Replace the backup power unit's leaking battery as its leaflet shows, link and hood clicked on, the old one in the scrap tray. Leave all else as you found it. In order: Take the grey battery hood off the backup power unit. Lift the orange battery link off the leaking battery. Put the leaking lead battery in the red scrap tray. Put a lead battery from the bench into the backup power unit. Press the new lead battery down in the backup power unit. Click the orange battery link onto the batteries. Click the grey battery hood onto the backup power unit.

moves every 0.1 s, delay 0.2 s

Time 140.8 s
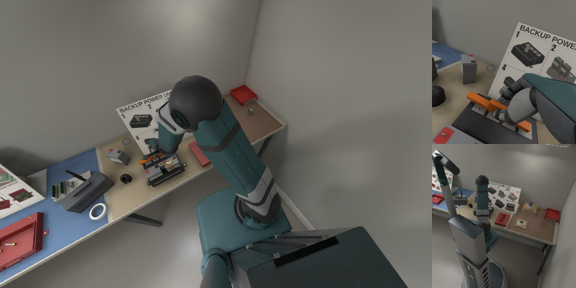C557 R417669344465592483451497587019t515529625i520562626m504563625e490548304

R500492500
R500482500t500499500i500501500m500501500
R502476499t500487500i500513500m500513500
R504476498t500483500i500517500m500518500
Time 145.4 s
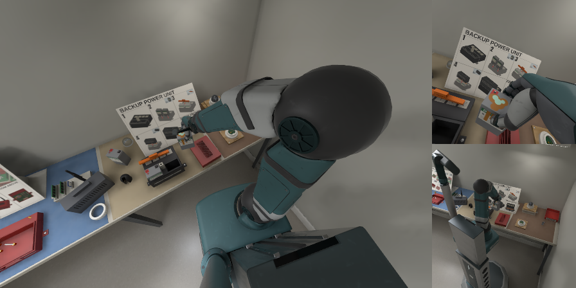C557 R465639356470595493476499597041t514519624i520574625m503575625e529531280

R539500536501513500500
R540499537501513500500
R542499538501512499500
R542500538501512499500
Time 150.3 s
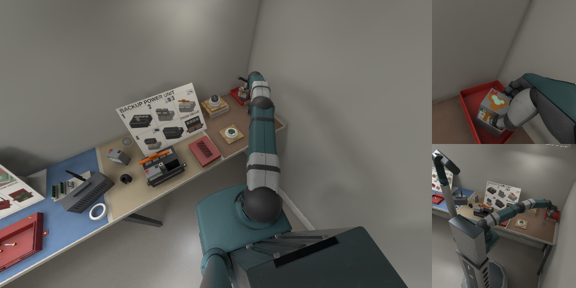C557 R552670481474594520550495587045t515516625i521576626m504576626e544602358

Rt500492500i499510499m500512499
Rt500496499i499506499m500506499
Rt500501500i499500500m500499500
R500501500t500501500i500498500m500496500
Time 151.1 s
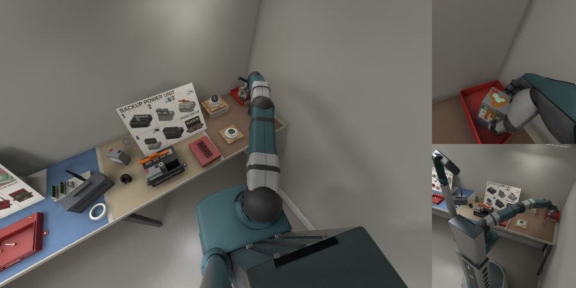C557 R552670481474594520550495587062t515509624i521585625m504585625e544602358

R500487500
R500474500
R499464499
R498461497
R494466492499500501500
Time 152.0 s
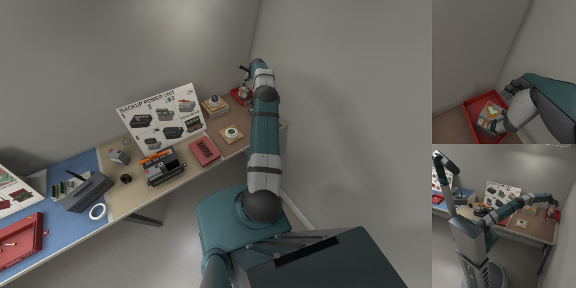C557 R550650477473594520550496587064t515507624i521586625m504586625e542586354

R468499461497500504500
R467500459496500504500
R466500459496500504500
R466500460496499504500
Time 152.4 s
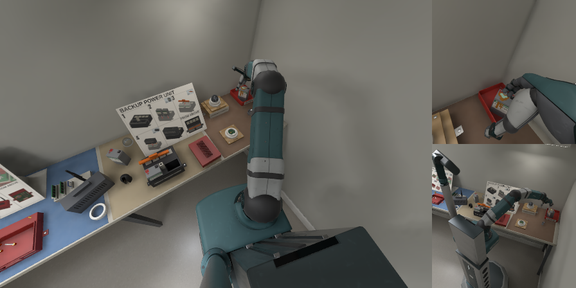C557 R538648462468593517550502587081t515499624i521594625m504595625e538567345

R465501459495499504500
R465501459495499503500
R466500460496498503500
R465500460496498503500
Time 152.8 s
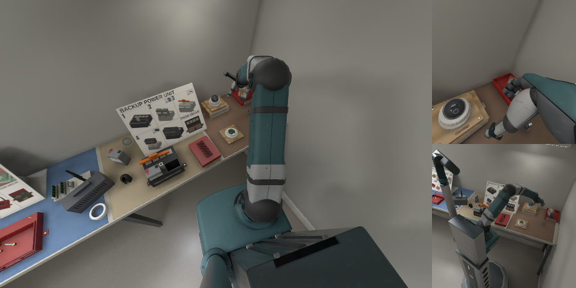C557 R523648444462592512549509587081t515499624i521594625m504595625e532555334

R465501460495498503500
R465501460495498503500
R465500460495497503500
R465500460495497502500
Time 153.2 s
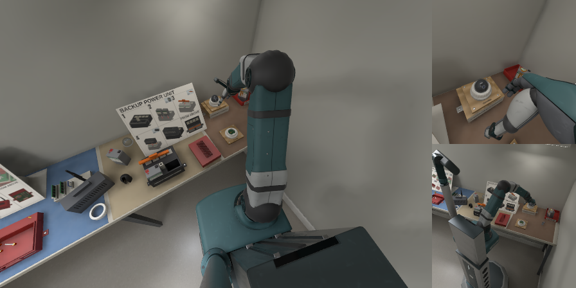C557 R507648424457590504546517587081t515499624i521594625m504595625e527545322

R464500459495496502500
R464500460496496502500
R464500460496496502500
R464500460495495502500
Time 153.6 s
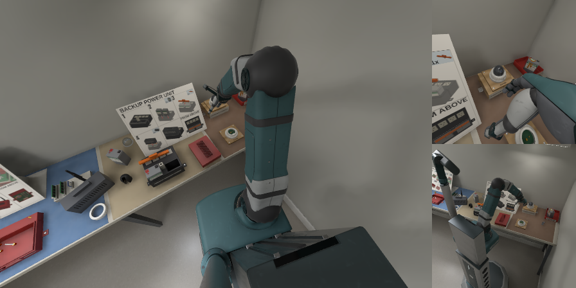C557 R492648405454589497541525588081t515499624i521594625m504595625e523540312

R464500459495495501500
R464500459495495501500
R464500459495494501500
R464500459496494501500
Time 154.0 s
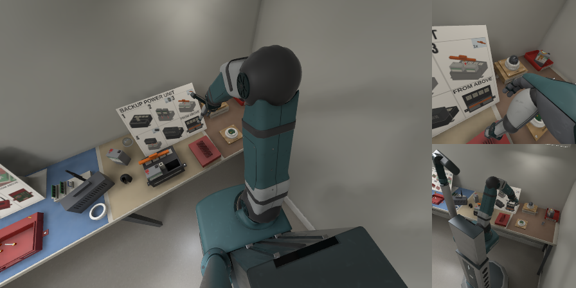C557 R479649390453587489535530589081t515499624i521594625m504595625e521537306

R463500459496493501500
R463499459495493500500
R463500459495493500500
R463500459496492500500
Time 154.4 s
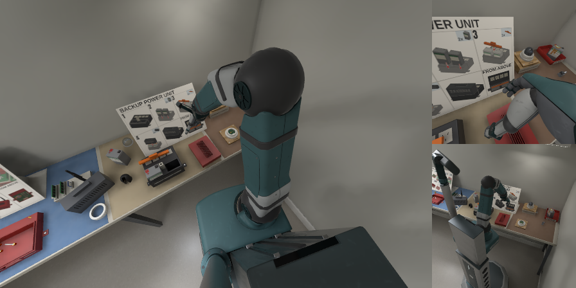C557 R463648370453585478525537590081t515499624i521594625m504595625e518535298

R463500458496492500500
R463500458496492499500
R463500457495492499500
R463500457496492499500
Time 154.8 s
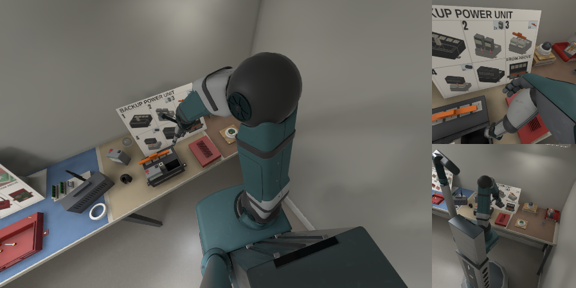C557 R450648354456584468516542589081t515499624i521594625m504595625e515535294

R463500458496492499500
R461499460496493498500
R459500462496493498500
R455500469497494498500
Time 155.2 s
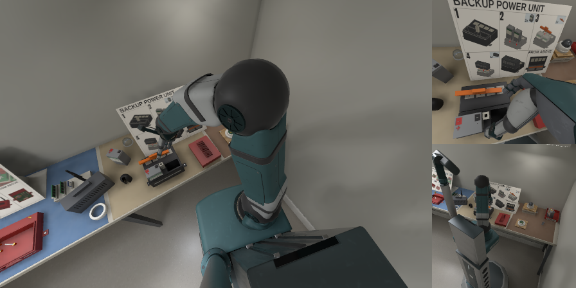C557 R435649336462583458506547588081t515499624i521594625m504595625e510535291

R452500478497496498500
R450500491497499498500
R449500502497502498500
R450500513498503499500
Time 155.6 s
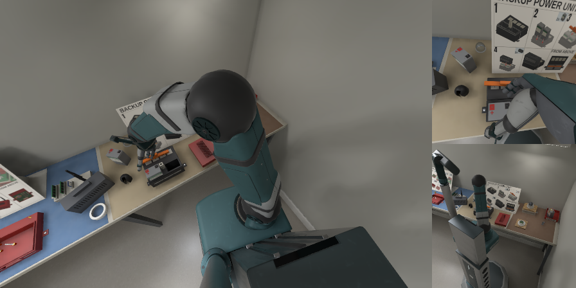C557 R414648322470581450501552585081t515499624i521594625m504595625e496541292

R452500521498504499500
R454500526499505499500
R459500526499504499500
R475500516
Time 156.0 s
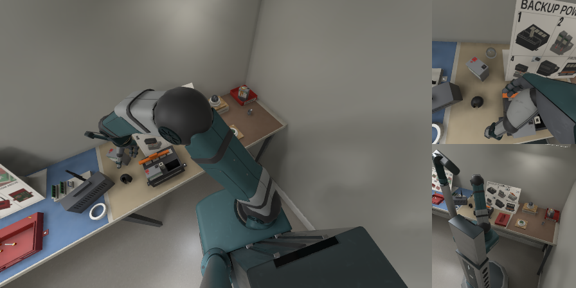C557 R395648328470581449506555583081t515499624i521594625m504595625e484550297

R492500506500501501500
hold
hold
hold
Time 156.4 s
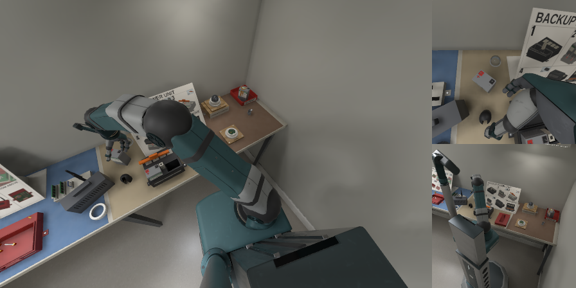C557 R383649335469580449509556582081t515499624i521594625m504595625e475559302

hold
R500499500
R500499501
R500499501
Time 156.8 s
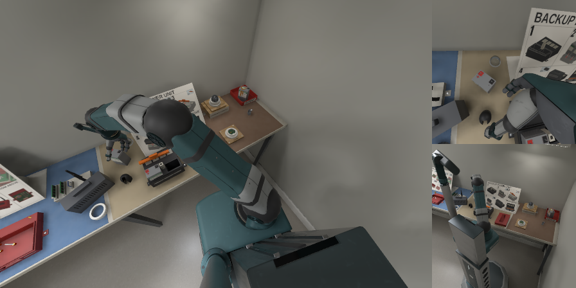C557 R383649335469580449509556583081t515499624i521594625m504595625e475559302

hold
hold
hold
R481500512499502499500
R463500524499504499500
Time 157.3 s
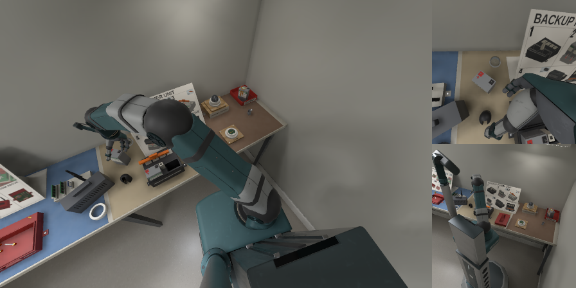C557 R383648335468580449509556583081t515499624i521594625m504595625e475559302

R460503526499504499500
R468503520499503499500
R479507512
R487513508500502501500
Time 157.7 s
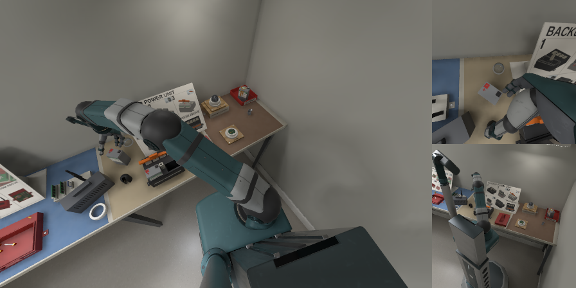C557 R371649343468580449514557581081t515499624i521594625m504595625e467573307

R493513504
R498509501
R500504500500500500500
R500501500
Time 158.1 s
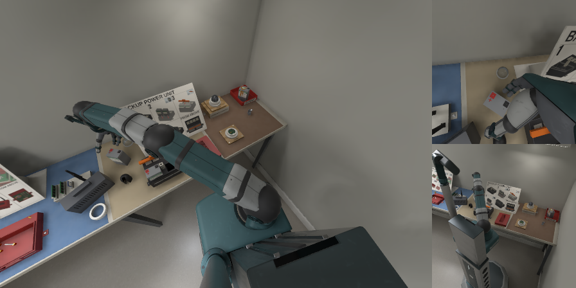C557 R365654347467580450516557580081t515499624i521594625m504595625e461588310

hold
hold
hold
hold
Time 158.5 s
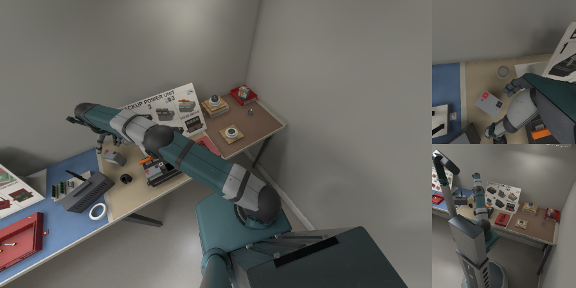C557 R365655347467580450516557580081t515499624i521594625m504595625e460588310

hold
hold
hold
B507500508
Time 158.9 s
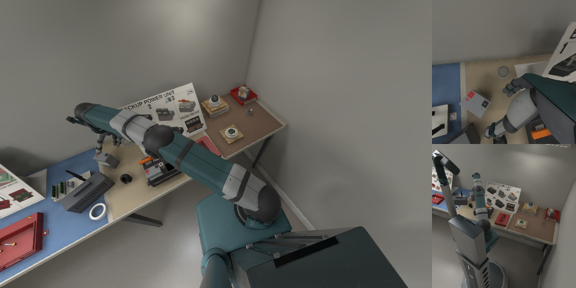C557 R365655347467580450516557580081t515499624i521594625m504595625e460588310

B521500521
R499501501 B532501534
B534501536
B524501525
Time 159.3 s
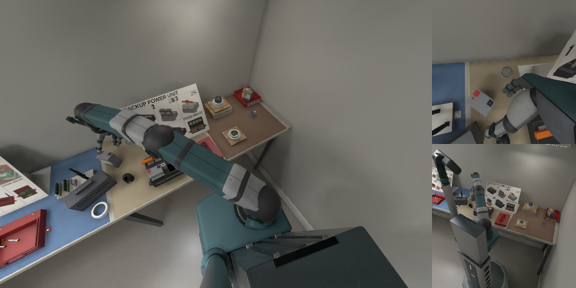C557 R364654347467580450516557580081t515499624i521594625m504595625e461588310

R501498498
R502498499
hold
hold
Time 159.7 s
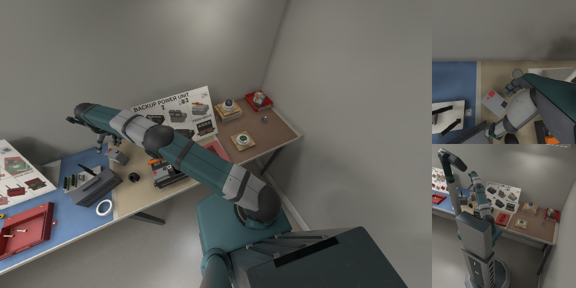C557 R365655347467580450516557580081t515499624i521594625m504595625e460588310

hold
hold
R498500500500504501500i500501500
R495502502499507502500
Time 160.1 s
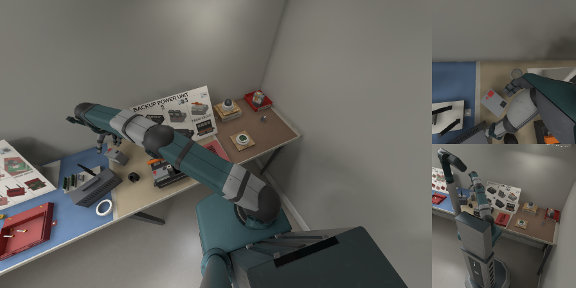C557 R365655347467580450516557580081t515499624i521594625m504595625e460588310

R495505502499508502500
R496510501499507502500
R498520501500504501500
R499529501500502501500
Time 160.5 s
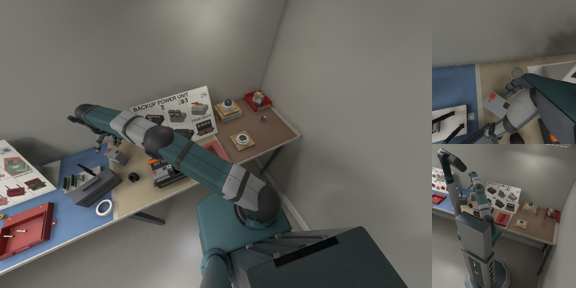C557 R362656348460578452522559578081t515499624i521595625m504595625e460589310

R500533501
R501532500t500506500i500493500m500494500
R500524500t500512500i500487500m500488500
R500516500t500512500i500487500m500488500
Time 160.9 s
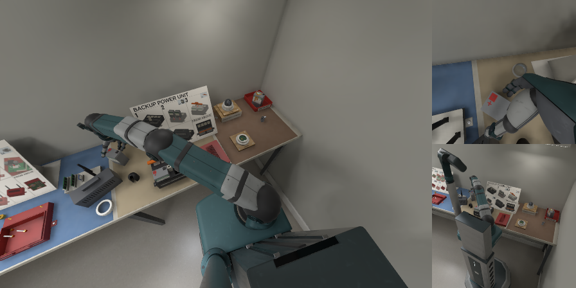C557 R362669348458578453524559577081t515499624i521595625m504595625e459593310

R500507500t500511500i500487500m500488500
R501501501t500499500i500488500
R501499501t500501500i501500500m501500500
R500498499t500515500i500496500m500498500
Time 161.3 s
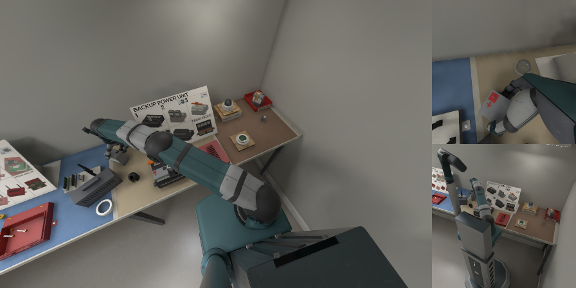C557 R362674348458578454524559577061t515506624i521580625m504583625e458596311

R500496499t501530497i500490498m500496499
Rt502535495i499482497m500490498
R500499500t502530495i499481496m500489497
Rt502530494i499477495m500485497
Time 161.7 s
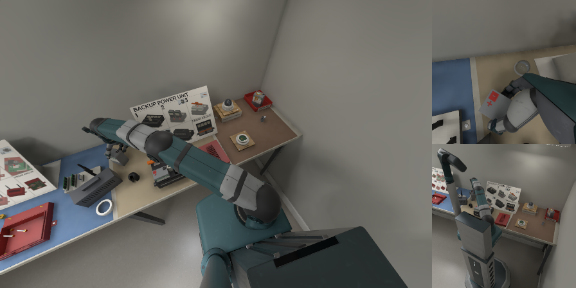C557 R362673348458578454524559577054t516512624i521579625m504583625e458596311

Ri499476495m500484497
R500501498t501529494
hold
R499500497
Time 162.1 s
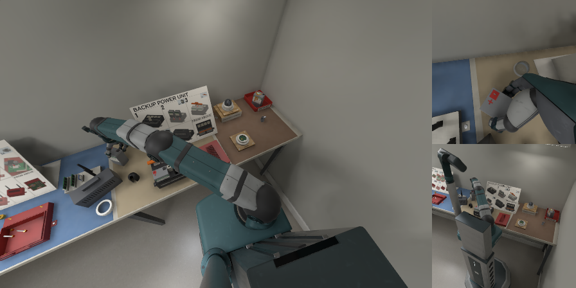C557 R362673349458578454524559577051t516514624i521578625m504582625e458596311

R499490497
R499481498
R500474499
R501471499
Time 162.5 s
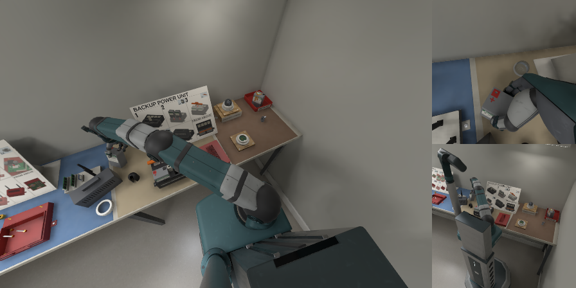C557 R362671348458578453524559577043t514518624i521575625m504577625e459595311

R501465500
R501462500
R504464498501497500500t504524495
R508469496501495500500
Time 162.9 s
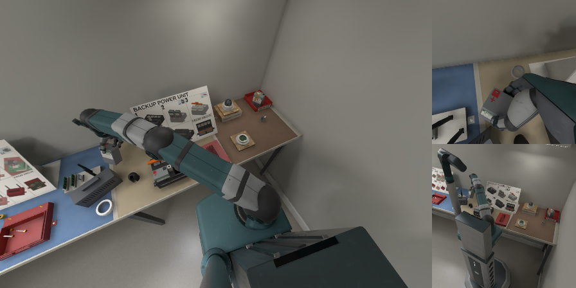C557 R362657348458578454524559577043t514518624i521575625m504577625e460589310

R512466495502493501500
R517461493503490501500
R523467492503489501500
R528477492504490501500
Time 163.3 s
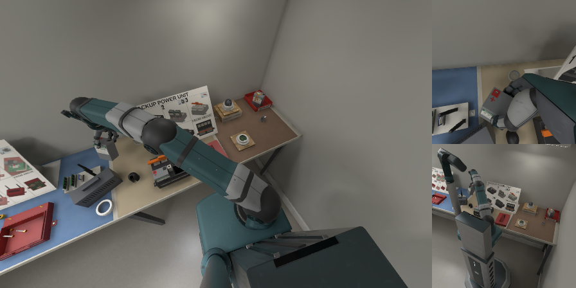C557 R366645346461579452516557581043t515518624i521575625m504577625e464580308

R536488492504489501500
R545493490505488500500
R550496489505487500500
R551497489506487500500
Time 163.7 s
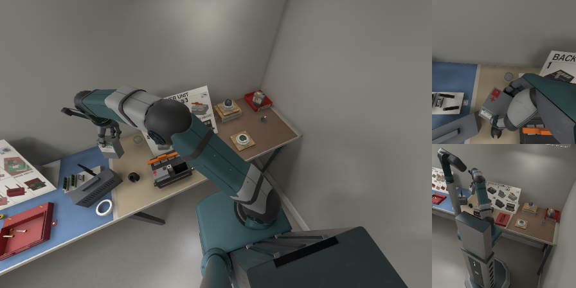C557 R380637343468581451501552586043t515518624i521575625m504577625e475561304

R551498489506487500500
R552497489506487500500
R550497490506488499500
R546497490505489499500
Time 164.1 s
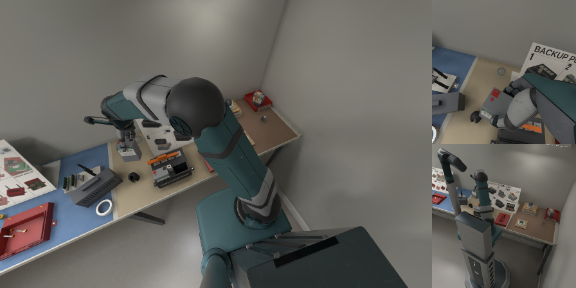C557 R406637337478586454481542589043t515518624i521575625m504577625e496542296

R534497493504492499500
R523498495503495499500
R511498498501497499500
hold
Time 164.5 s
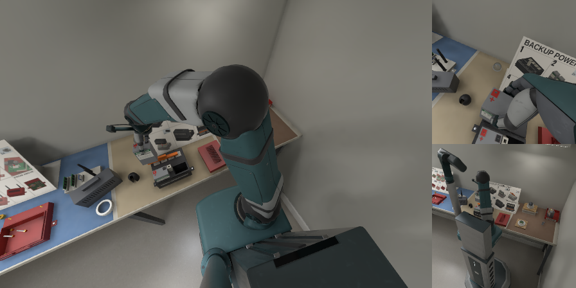C557 R420637335483589458471537588043t515518624i521575625m504577625e505537292

R500498500500500500500
hold
hold
hold
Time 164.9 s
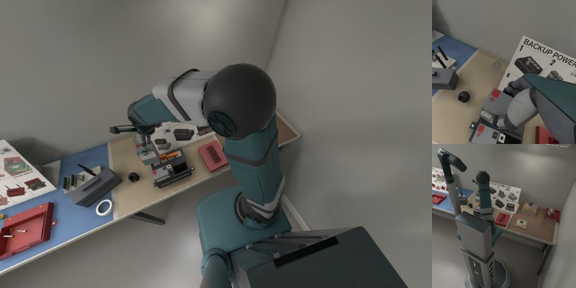C557 R422637334485589458469536588043t515518624i521575625m504577625e507536291

hold
hold
R501497499
hold
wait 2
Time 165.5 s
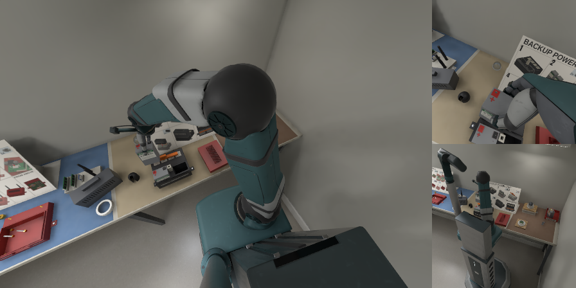C557 R422637334484589458470536588043t515518624i521575625m504577625e507536291

B496500495
B486500481
B474501467
R502496499 B468501464
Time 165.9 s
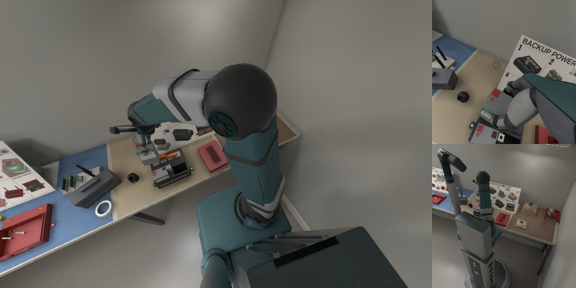C557 R422637334485589458470536588043t515518624i521575625m504576625e507536290

B472500472
B484500486
R499499501
R499499501t503525494m500491498
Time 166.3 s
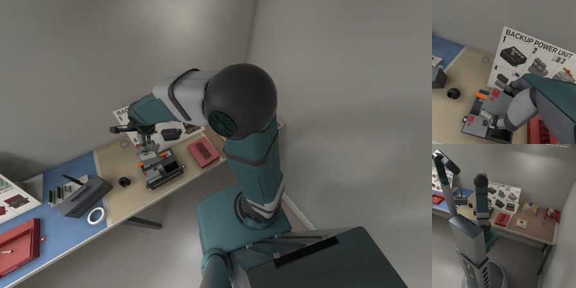C557 R422636334484589458469536588043t515518624i521575625m504576625e507536292

hold
hold
hold
hold
